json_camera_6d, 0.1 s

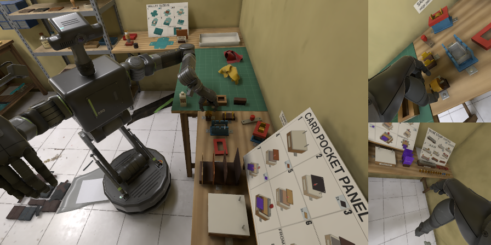R -319 100 407, 7 70 71, 73 45 -51, 96, tips 15 -12 123, 21 106 124, 4 106 125, -13 107 122, -28 104 102. L 130 -68 974, 7 70 71, -99 -1 11, 29, tips 15 -17 124, 15 -77 125, 6 -43 75, -10 -40 66, -22 -39 60. Base. Camera 710, -7 -70 -71
{"right": {"position": [-0.319, 0.100, 0.407], "rotation": [0.675, -0.556, 0.485, 0.735, 0.446, -0.512], "gripper": 0.096, "thumb": [0.015, -0.012, 0.123], "index": [0.021, 0.106, 0.124], "middle": [0.004, 0.106, 0.125], "ring": [-0.013, 0.107, 0.122], "little": [-0.028, 0.104, 0.102]}, "left": {"position": [0.130, -0.068, 0.974], "rotation": [-0.087, 0.712, -0.697, -0.994, -0.013, 0.111], "gripper": 0.029, "thumb": [0.015, -0.017, 0.124], "index": [0.015, -0.077, 0.125], "middle": [0.006, -0.043, 0.075], "ring": [-0.010, -0.040, 0.066], "little": [-0.022, -0.039, 0.060]}, "base": [0.000, 0.000, 0.000]}

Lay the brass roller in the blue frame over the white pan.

{"right": {"position": [-0.319, 0.100, 0.407], "rotation": [0.675, -0.556, 0.485, 0.734, 0.446, -0.512], "gripper": 0.096, "thumb": [0.015, -0.012, 0.123], "index": [0.021, 0.106, 0.124], "middle": [0.004, 0.106, 0.125], "ring": [-0.013, 0.107, 0.122], "little": [-0.028, 0.104, 0.102]}, "left": {"position": [0.131, -0.055, 0.987], "rotation": [-0.095, 0.712, -0.696, -0.993, -0.020, 0.115], "gripper": 0.029, "thumb": [0.015, -0.016, 0.124], "index": [0.015, -0.077, 0.125], "middle": [0.007, -0.044, 0.075], "ring": [-0.010, -0.040, 0.066], "little": [-0.021, -0.039, 0.060]}, "base": [0.000, 0.000, 0.000]}
